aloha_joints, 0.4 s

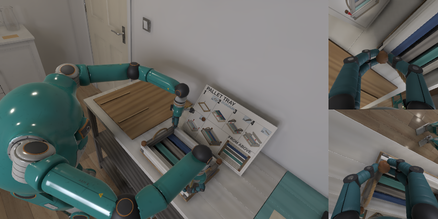R joints 93 57 -60 73 -95 95 64, 601 -255 904, 0 -1 -100, -88 47 0, 17, tips 0 -18 145, 12 17 145, -12 16 146. L joints 101 42 -68 67 -93 93 -57, 608 125 903, -1 1 -100, -23 -97 -1, 16, tips 0 17 145, 12 -16 146, -12 -17 146. Torso joints 428. Base. Camera 363 -626 1683, 17 74 -66, 99 -13 10
[1.769, 0.727, -1.179, 1.163, -1.630, 1.626, -0.991, 0.13, 0.000, 0.017, 0.145, 0.012, -0.016, 0.146, -0.012, -0.017, 0.146, 1.622, 0.990, -1.052, 1.283, -1.661, 1.658, 1.121, 0.13, 0.000, -0.018, 0.145, 0.012, 0.017, 0.145, -0.012, 0.016, 0.146, 0.428, 0.000, 0.000, 0.000]

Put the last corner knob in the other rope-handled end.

[1.771, 0.733, -1.191, 1.167, -1.616, 1.618, -1.878, 0.01, 0.000, 0.003, 0.139, 0.012, -0.005, 0.142, -0.012, -0.006, 0.142, 1.610, 0.985, -1.030, 1.283, -1.677, 1.674, 1.943, 0.02, 0.000, -0.003, 0.139, 0.012, 0.004, 0.141, -0.012, 0.007, 0.143, 0.428, 0.000, 0.000, 0.000]
